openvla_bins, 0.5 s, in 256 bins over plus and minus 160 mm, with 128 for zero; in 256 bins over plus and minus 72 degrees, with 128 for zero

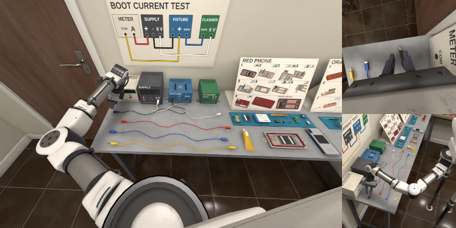R -336 -52 741, -44 61 66, -4 -75 66, 24. Camera 596, 0 -66 -76

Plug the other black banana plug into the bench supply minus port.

127 150 157 129 129 128 55
